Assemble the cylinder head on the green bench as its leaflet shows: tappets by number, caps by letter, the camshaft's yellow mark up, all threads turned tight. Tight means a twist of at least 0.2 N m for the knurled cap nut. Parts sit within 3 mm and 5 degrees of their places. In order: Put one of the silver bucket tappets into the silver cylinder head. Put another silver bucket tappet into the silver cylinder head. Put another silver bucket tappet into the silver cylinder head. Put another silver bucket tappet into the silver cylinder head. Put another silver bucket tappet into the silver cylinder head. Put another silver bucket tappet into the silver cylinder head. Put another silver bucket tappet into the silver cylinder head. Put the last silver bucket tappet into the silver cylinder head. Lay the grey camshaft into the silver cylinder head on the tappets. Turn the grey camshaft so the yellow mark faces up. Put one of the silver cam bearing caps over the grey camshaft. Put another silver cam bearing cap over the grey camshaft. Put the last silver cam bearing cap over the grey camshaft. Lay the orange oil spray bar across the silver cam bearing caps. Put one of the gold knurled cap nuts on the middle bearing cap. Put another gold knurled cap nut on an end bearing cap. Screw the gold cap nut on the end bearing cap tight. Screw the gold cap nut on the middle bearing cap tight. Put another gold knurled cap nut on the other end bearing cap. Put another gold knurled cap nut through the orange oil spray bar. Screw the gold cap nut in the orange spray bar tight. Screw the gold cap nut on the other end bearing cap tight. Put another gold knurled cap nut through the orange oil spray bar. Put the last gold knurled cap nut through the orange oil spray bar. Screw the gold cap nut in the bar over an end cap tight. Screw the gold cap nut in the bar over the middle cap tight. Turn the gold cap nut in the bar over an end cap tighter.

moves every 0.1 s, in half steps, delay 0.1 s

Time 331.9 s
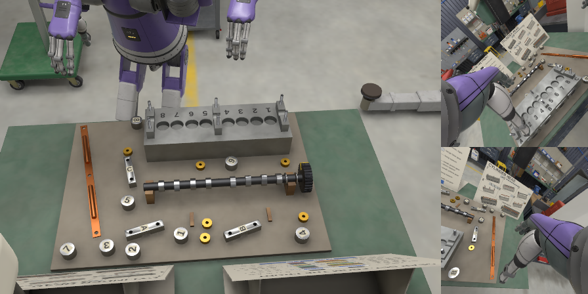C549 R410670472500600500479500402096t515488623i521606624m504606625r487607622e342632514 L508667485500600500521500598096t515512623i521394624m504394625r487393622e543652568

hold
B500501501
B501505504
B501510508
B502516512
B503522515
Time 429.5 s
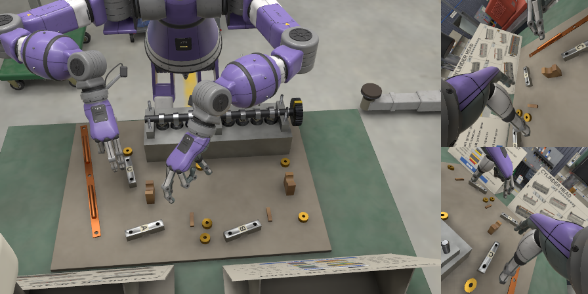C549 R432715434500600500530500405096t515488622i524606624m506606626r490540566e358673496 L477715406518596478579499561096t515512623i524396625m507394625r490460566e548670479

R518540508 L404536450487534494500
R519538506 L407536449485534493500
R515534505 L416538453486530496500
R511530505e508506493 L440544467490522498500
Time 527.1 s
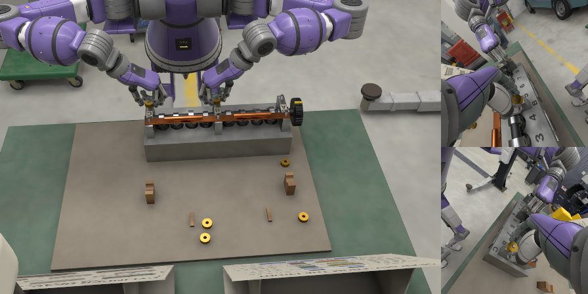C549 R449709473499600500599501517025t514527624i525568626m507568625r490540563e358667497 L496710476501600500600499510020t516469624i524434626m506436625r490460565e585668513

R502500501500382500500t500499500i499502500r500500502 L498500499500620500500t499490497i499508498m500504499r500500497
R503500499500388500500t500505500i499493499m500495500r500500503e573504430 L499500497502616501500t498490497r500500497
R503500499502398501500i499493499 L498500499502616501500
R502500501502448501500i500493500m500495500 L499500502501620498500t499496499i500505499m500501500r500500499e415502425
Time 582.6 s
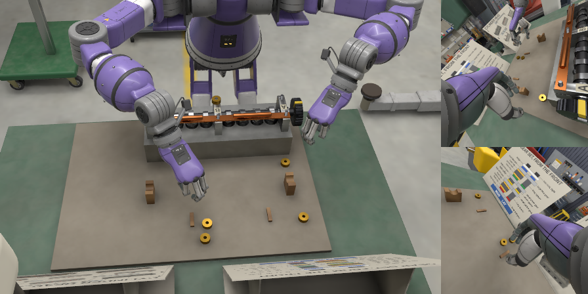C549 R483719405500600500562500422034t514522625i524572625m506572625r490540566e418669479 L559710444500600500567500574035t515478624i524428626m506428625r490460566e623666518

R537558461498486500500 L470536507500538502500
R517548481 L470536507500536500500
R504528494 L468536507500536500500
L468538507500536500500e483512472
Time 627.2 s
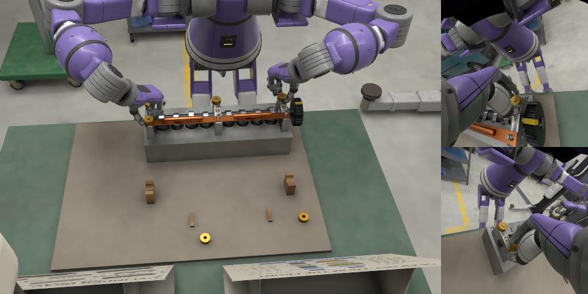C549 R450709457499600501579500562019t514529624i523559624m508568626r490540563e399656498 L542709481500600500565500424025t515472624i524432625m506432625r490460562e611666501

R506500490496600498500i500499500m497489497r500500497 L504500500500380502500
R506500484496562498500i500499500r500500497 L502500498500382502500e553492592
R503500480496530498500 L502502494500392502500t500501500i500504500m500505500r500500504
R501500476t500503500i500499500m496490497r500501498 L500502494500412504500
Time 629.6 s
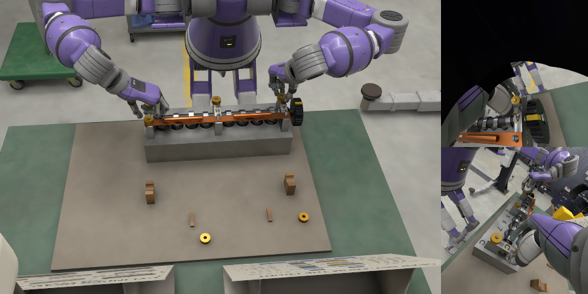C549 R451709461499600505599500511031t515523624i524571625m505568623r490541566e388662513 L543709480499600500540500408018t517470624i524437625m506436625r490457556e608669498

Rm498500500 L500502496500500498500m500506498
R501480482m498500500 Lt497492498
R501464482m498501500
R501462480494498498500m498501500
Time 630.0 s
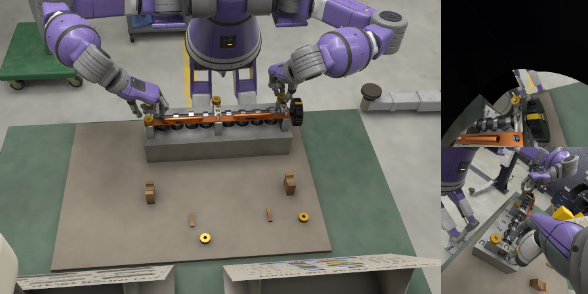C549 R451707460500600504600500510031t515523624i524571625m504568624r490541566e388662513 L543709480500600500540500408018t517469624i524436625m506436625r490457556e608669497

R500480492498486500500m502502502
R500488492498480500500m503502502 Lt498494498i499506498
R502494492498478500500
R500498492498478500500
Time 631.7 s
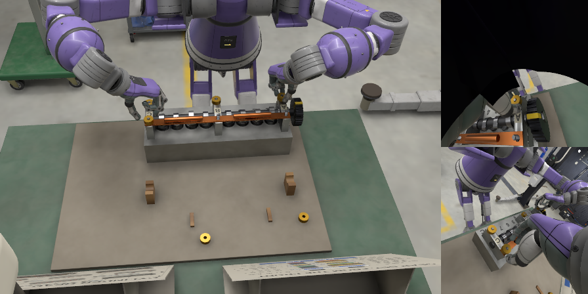C549 R451701454500600498586501551032t515523624i524571625m506571625r490541566e396657502 L543709480500600500540500408018t515469623i524436625m506435625r490457556e608669497

R504536506 Lt500501500i500499500m500499500
R502534502502500500500 L502502498500498500500t500502500i500499500m500498500
R500522500 L502502498500484500500t500502500i500498500m500498500
L500500498500468500500t500503500i500498500m500498500
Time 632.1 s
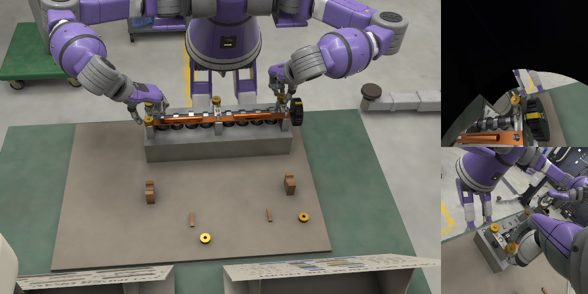C549 R451707456500600500586500551032t515523624i524571625m506571625r490541566e395660502 L543709480500600500540500408021t515470624i524434625m506433626r490457556e608669497

L500498498500460500500t500502500
L500498498500460500500e525492527
L500500498500474500500
hold
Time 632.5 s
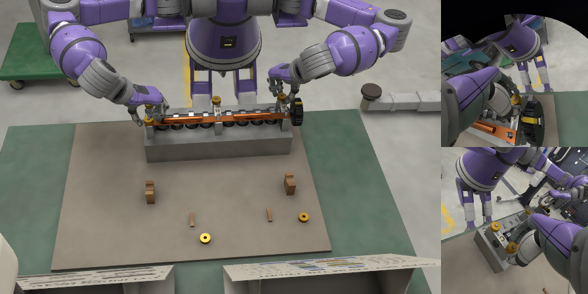C549 R451708456500600500586500551032t515523624i524571625m506571625r490541566e395660502 L543709480501600500562500421026t515472624i524432626m506431626r490457556e612669501

Li499501499
Lt500499501i499501500m501504500r500503510
Lt500497501i499500500m501506500
hold
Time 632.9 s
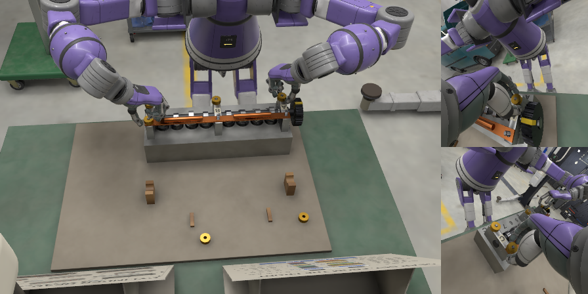C549 R451708456500600500586500551032t515523624i524571625m506571625r490541566e395660502 L543709480500600501565500424026t515473624i524431625m506432626r490458558e613668502

Lt500495500m500500499
Lt500495500
Lt501496499i500503500m499505498
Lt502488496i500508498m499511497r500499498
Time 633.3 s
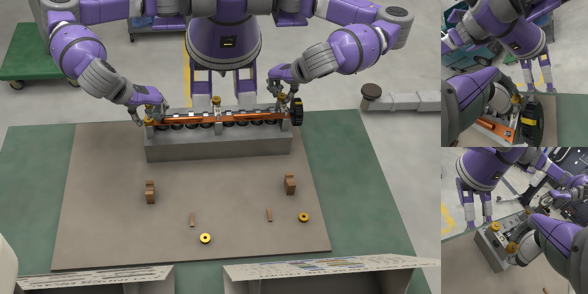C549 R451708456500600500586500551032t515523624i524571625m506571625r490541566e395660502 L543709480500600500565500424021t515468625i523431625m507432626r490460566e613668502

Lt502480492i499512497m499515495r500500497
L500500500500502500500t503477490i498513496m500515494r500500497
L502500500500516500500t503475489i498514496m500515494r500500497
L500498500500530500500t503475489r500500497
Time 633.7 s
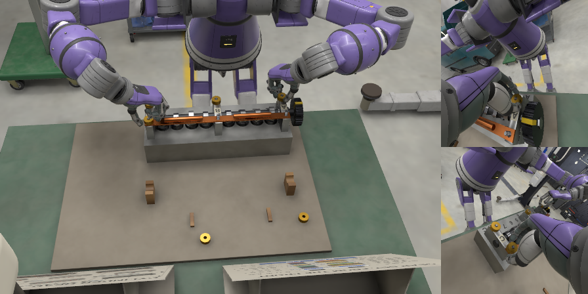C549 R451708456500600500586500551032t515523624i524571625m506571625r490541566e395660502 L543709480500600500564500423017t515466624i524433625m506435626r490460563e613668502

L502498500500538500500t503472487i498516495m499517492r500500497
L502500502500542500500r500499497
L504500502500542500500i498517494r500499497
L504498502500542498500m500515493r500499497
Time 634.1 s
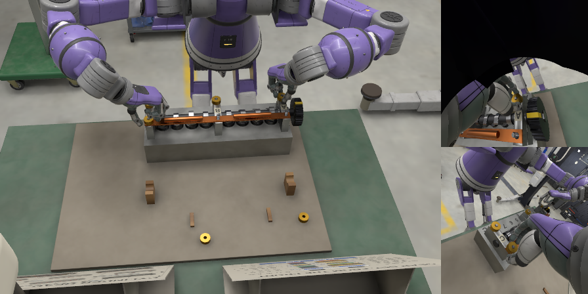C549 R451708456500600500586500551032t515523624i524571625m506571625r490541566e395660502 L542710479500600500541500409015t516465623i523432625m505437625r490459559e608669498

L504498502500542498500e475496479
L504498502500542498500
L504498502500542500500t500473487r500499499e473488481
L506498502500540500500e478472487
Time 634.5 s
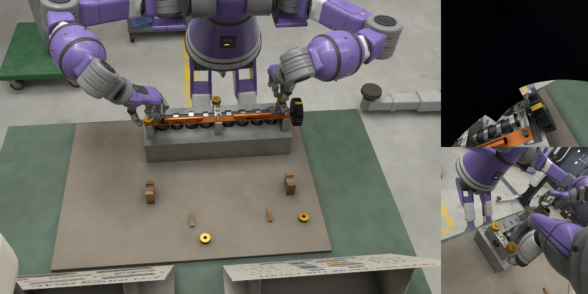C549 R451708456500600500586500551032t515523624i524571625m506571625r490541566e395660502 L542710479500600500514500401014t519465623i524432625m504439625r490458557e603669493

L506498502500526498500t497473488m502513494r500499499
hold
Lt495473488i497518494
hold
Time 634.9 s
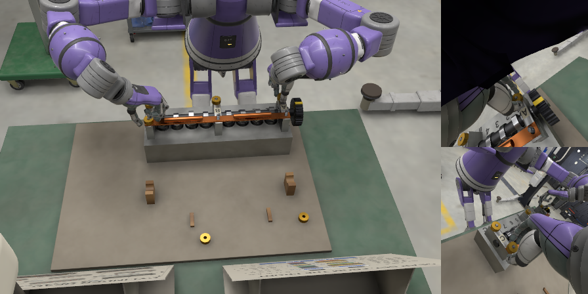C549 R451708456500600500586500551032t515523624i524571625m506571625r490541566e395660502 L541710479500600500500500400014t519465623i524432625m504439625r490457556e600666491

hold
Lt494473487
hold
R504500500
Rm500501500
hold
Lt494473487
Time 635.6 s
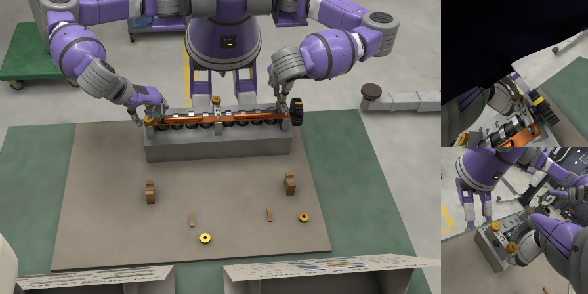C549 R451708455500600500586500551032t515523624i524571625m506571625r490541566e395660502 L541710479500600500500500400014t518465623i524432625m504439625r490457556e600666491

hold
Lt496486495i499509498m501506497
Lt501500500i500500501m500501500
Lt501501500i500499500m500499500
Lt500501500i500498500m500498500
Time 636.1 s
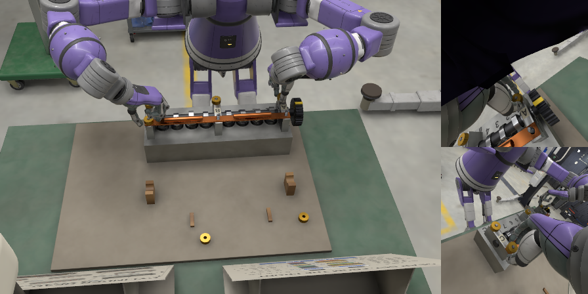C549 R451708456500600500586500551033t515523624i524571625m506571625r490541566e395660502 L541709479500600500500500400016t518466624i524431626m504438625r490457556e600666491

Lt500501499i500498499m500498499
Lt500502500i500497500m500499499
Lt500503500m500499499
Li500501500m501499499
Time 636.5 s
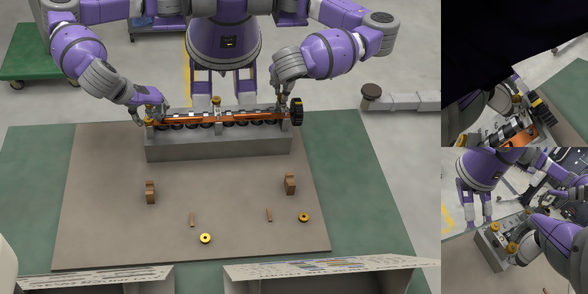C549 R451708456500600500586500551033t515523624i524571625m506571625r490541566e395660502 L542709480500600500499500400023t518469623i524428625m503434625r490457556e600666491

L502500500500478500500t500501500i500503500
Rm500499500 L502500500500440500500i500504500
L502500500500412500500e555498546
L502500500500402502500m500501500
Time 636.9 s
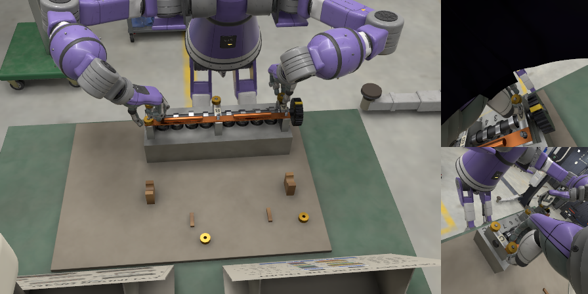C549 R451708456500600500586500551033t515523624i524571625m506571625r490541566e395660502 L543709480501600500526500403024t518470624i524431625m504432625r490457556e603666494

L502500500500422502500
L502500500500456502500
R500500500
L498500498i499501499m499501500
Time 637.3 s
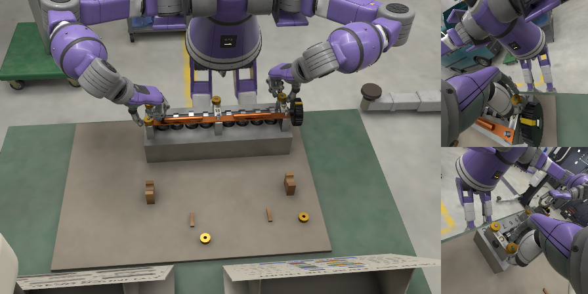C549 R452708456500600500586500551032t515523624i524571625m506570625r490541566e395660502 L543709480500600500565500424023t518470624i524431625m504433625r490457556e613666503

Lt497499501i499501500m502499501r500503511
Li499500500
Lt498498500i500499500
Lt500496500m501499500
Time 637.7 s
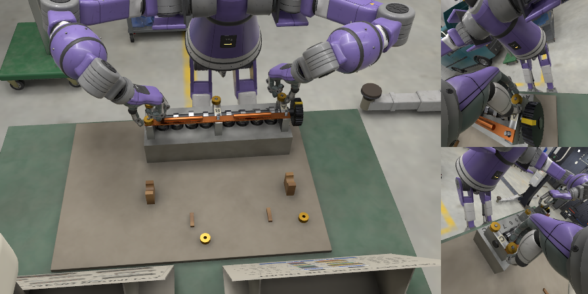C549 R452708456500600500586500551032t515523624i524571625m506570625r490541566e395660502 L543709480500600500565500424023t515470624i524431625m506432626r490460565e613666503

Lt500497499i500503500m500503499r500499500
Lt501487496i499508498m500508497r500499498
Lt502479492i498513497m499512495r500500497
Lt502479492m499511496r500500497
L500500500500508500500t503479492i499512497m500511496r500500497
L500500500500524500500r500500497
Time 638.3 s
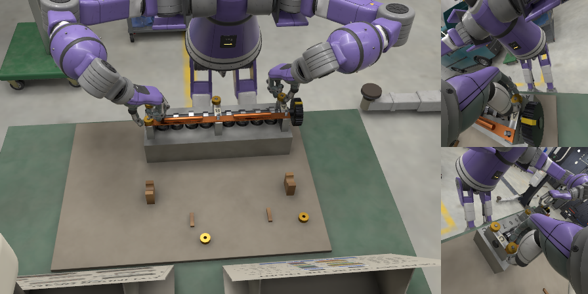C549 R452708456500600500586500551032t515523624i524571625m506570625r490541566e395660502 L543709480500600500565500424017t515465623i524432625m505434625r490460563e613667503

L500500500500536498500r500500497e477492477
L500500500500540498500t502477491i498512497r500500497
L502498500500540500500t501474489i498514496m499512496r500499497
Rm500501500 L502500502500542500500t500471487i497516495m499513495r500499497
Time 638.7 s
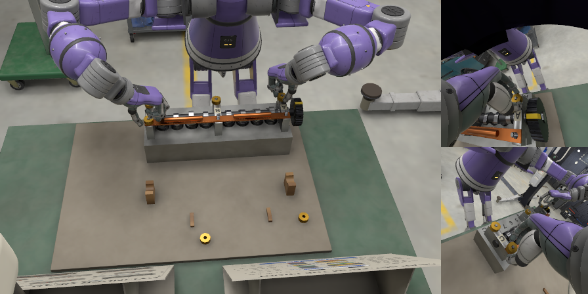C549 R451708456500600500586500551032t515523624i524571625m506570625r490541566e395660502 L542709479500600500545500411016t518465624i524432625m506436625r490459559e609666499

L504500502500542498500
L502500502500542498500t498472486i498517494r500499498
L504500502500542498500t496472487e475496481
L504500502500542500500
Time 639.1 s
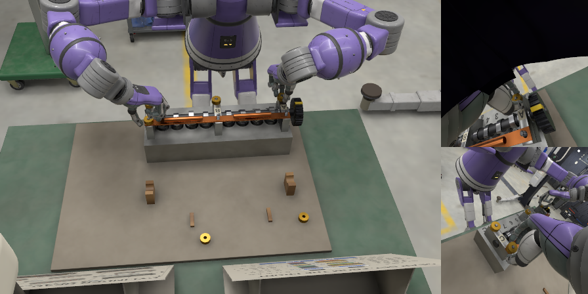C549 R451708456500600500586500551033t515523624i524571625m506571625r490541566e395660502 L542709479500600500517500402015t522464623i523431625m504438625r490458556e604666494

Rm500499500 L506500502500534498500t493473487m502510495r500499500
hold
hold
hold
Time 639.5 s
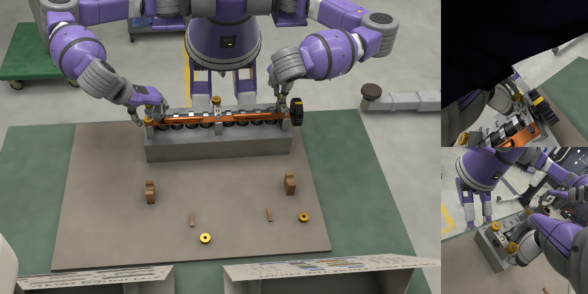C549 R451708456500600500586500551033t515523624i524571625m506571625r490541566e395660502 L541710479500600500500500400014t518464623i524431625m505438624r490457556e600666491

R502500500500464500500t500503500i500498500m500498500 Lt497479491i498514496m501507497
R502498500500438500500t500505500i500493500m500496500 Lt499493498i499505499m500502499
R504498498500490500500i500491500m500496500e508494492 Lt501500500i500499500m500499500
R502500500500560502500t500504500i500496500m500496500e469502541 Lt500501500i500499500m500498500
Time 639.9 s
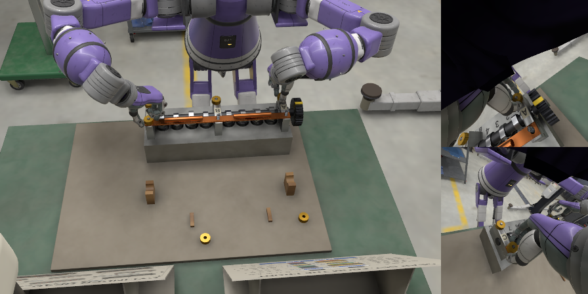C549 R451708455500600500571500570026t515526624i524566625m506568625r490541566e399660498 L541709479500600500500500400016t517465624i524430625m504438624r490457556e600666491

R498500502500570500500t500504500i499501500m500496500 Lt500502500i500498500m501498500
R500498502500546500500t500504500i499501500m500496500 L506496502t500499500i500499500m501500500
R502500498500520500500t500501500i499498500m500500499 L506478496500500500500t501501500i500497500m501498500
Rt501505498i500495499m500499499r500500499 L504460492500494500500t500509500i500495500m501494500r500502504e500476504
